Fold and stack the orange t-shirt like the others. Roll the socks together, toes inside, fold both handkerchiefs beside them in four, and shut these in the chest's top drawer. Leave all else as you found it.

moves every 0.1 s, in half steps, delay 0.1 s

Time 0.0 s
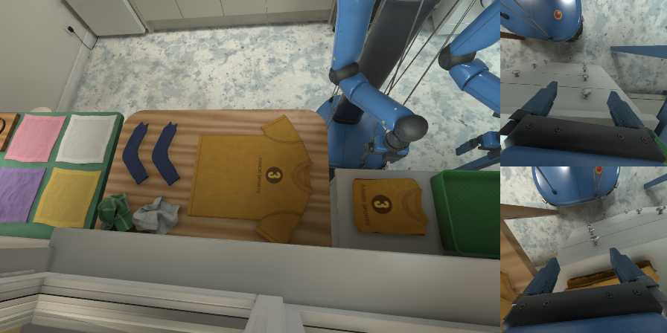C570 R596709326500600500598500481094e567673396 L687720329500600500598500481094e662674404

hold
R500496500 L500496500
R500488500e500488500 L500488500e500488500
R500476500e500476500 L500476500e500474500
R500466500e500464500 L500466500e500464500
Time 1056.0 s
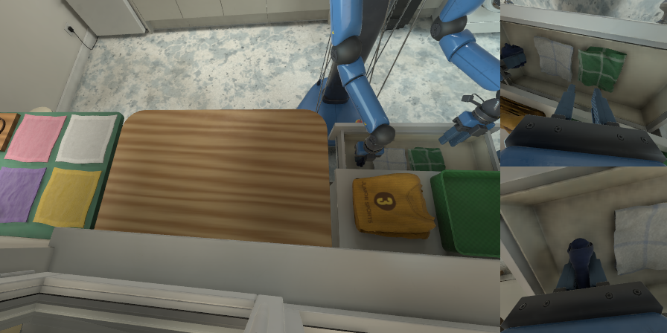C570 R596749339500600499600500493021e567660408 L666719341472592473596525485033e660669433

R500522500 L504498503
R500516500
R500512500
L500498500
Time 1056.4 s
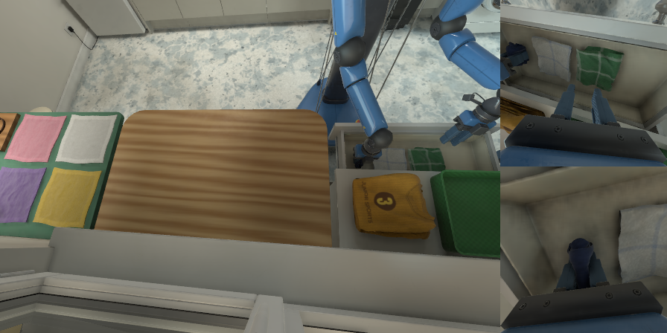C570 R596754339500600500600500493021e569658404 L667719342473592473596523485034e660669434

hold
L500498500497498499500
hold
L501500502500500500500
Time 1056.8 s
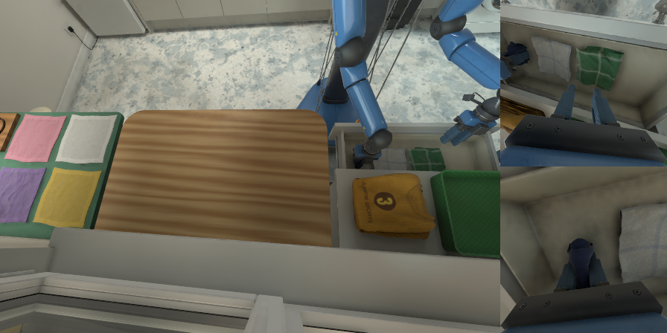C570 R596755339500600500600500493021e569658404 L667718342474592472596523485034e660669435

hold
R500500500500500500503 L500500500
hold
R500500500500500500516
hold
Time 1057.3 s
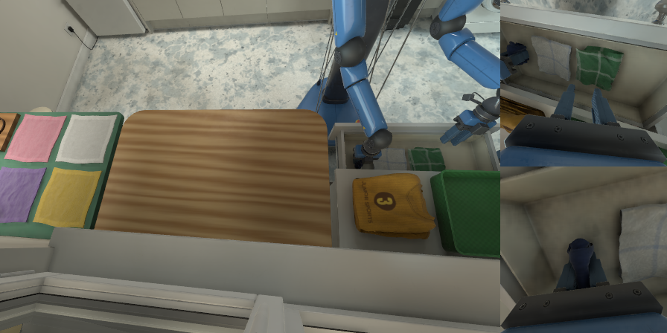C570 R596755339500600500600500493021e569658404 L668718342474592472596523485034e660669435

hold
R500500500500500500497
hold
hold
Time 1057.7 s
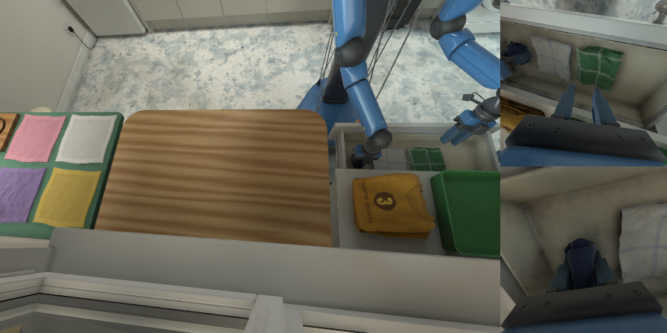C570 R596755339500600500600500493038e569658404 L667718342474592472596523485034e660669435

hold
hold
R500498500500500500520
hold
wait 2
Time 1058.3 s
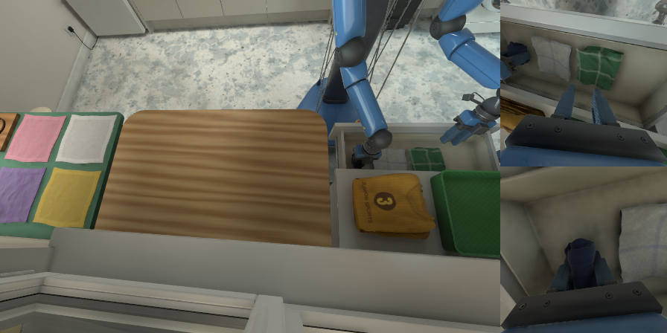C570 R596754339500600500600500493043e569658404 L668718342474592472596523485034e660669435

R500500500500500500513
hold
R500498500
hold
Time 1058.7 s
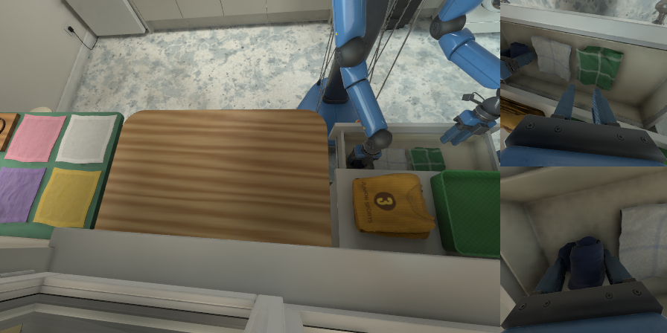C570 R596755339500600500600500493068e569658403 L668718342474592472596523485034e660669435

R501498502500500500504
hold
hold
hold
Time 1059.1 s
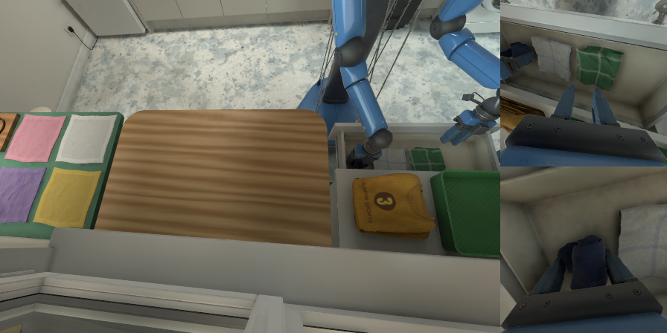C570 R596754339500600500600500493072e569658404 L668718342474592472596523485034e660669435

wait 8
R500498500500500500497
R497494499
R497492499500500500495
R496492502
R496490502
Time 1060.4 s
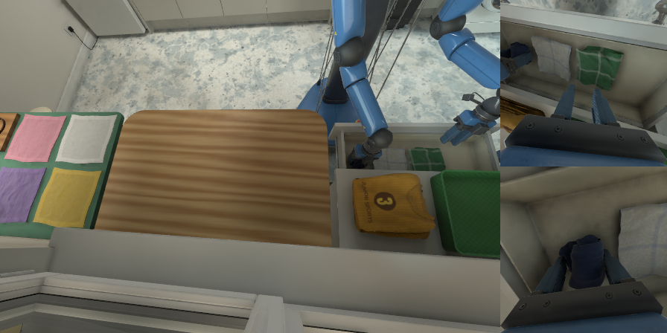C570 R596753339500600500600500493067e569658404 L668718342474592472596523485034e660669435

R496488500
R497488499500500500496
R496488502
R496486502
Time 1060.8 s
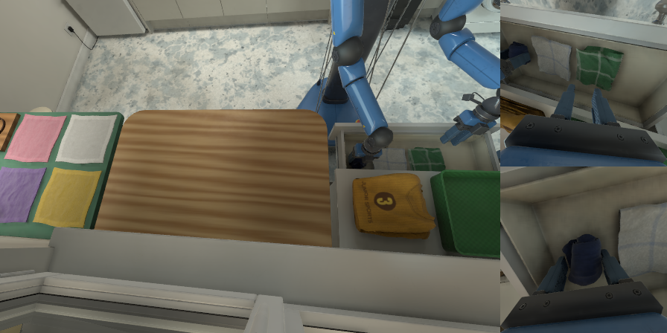C570 R595751339500600500600500493063e568659406 L668718342474592472596523485034e660669435

R496484500
R497484499500500500497
R498484501
R498482501
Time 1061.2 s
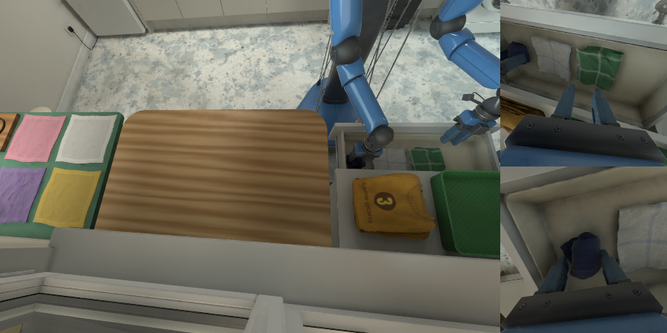C570 R595747339500600500600500493060e567660408 L667718342474592472596523485034e660669435

R498478501
R498476501
R500474500
R500474500
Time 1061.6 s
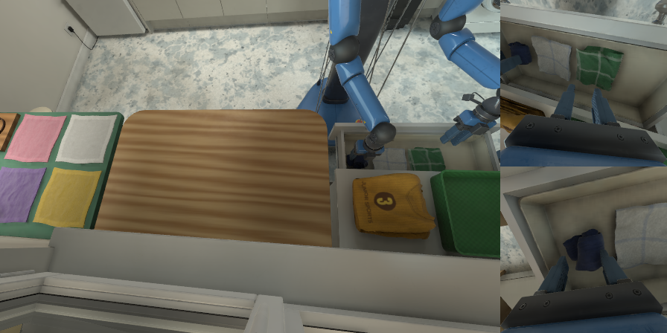C570 R594742339500600500600500493060e566662410 L668718342474592472596523485034e660669435

R501470502497500499500
R501466506496500500500
R500460509494500501500
R501460511494500501500
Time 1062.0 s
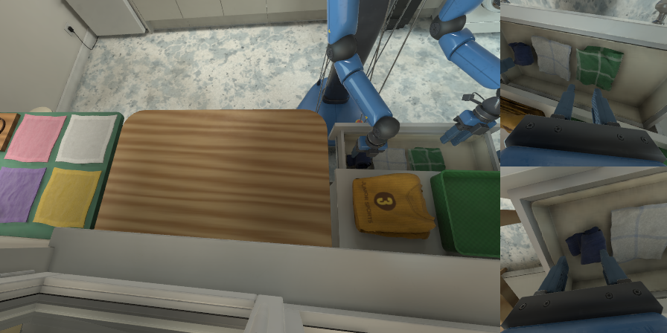C570 R594735340500600497600500493060e565663413 L668718342474592472596523485034e660669435

R502464508493500499500
R502470508494500501500
R501478506496500500500
R500488504
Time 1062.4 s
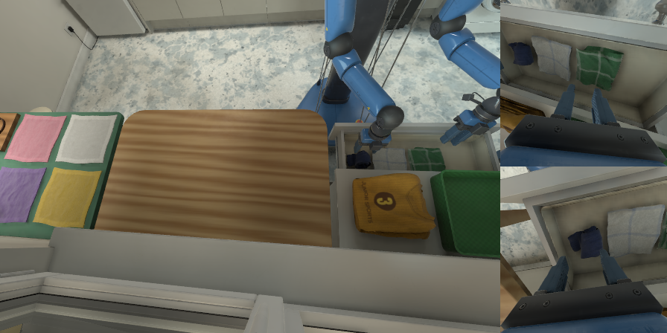C570 R595728342499600492600500493060e563665419 L667718342474592472596523485034e660669435

R500494500498500501500
hold
R500500500
hold
R500500500500500500497
R502504499502500499497
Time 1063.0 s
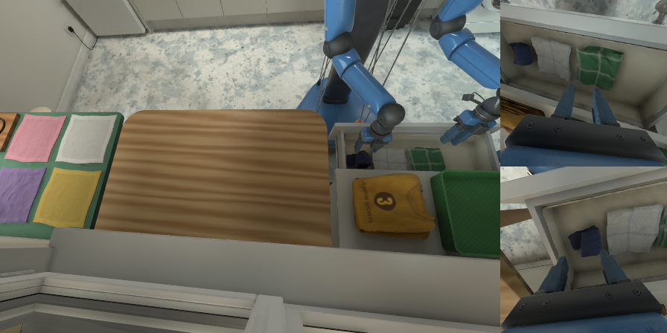C570 R595727342499600491600500493060e563665420 L668718342474592472596523485034e660669435

R504508498
R508516498
R512526496503500501473
R515532494504500500500
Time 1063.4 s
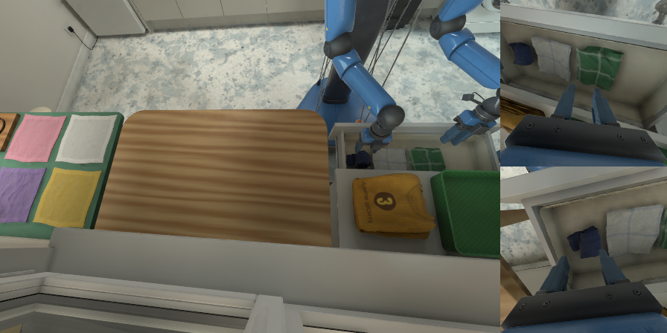C570 R596729341500600492600500493057e563665419 L667718342474592472596523485034e660669435

R517536494504500500471
R516538492504500500500
R516538492504500498495
R512534494504500498500
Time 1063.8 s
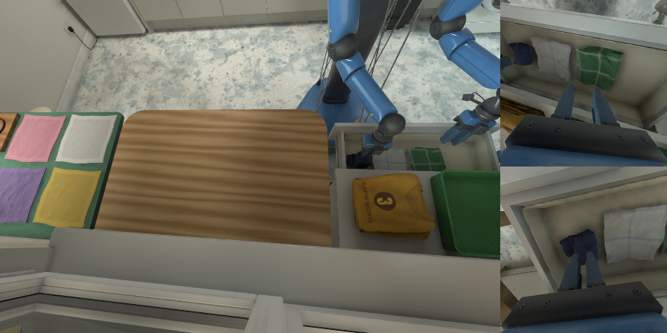C570 R599737340499600496600500493014e566663414 L668718342474592472596523485034e660669435

R508530498504500500500
R505528497504500500500
R507526496504500500500
R502522499502500499497
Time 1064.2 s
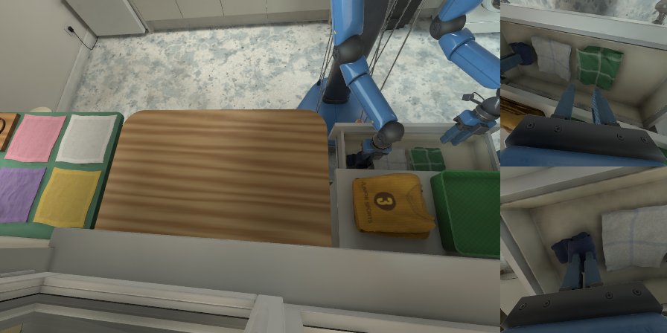C570 R601744339500600499600500493011e569660408 L667718342474592472596523485034e660669435

R497516499
R494514501500500500503
R496512500
R491508500
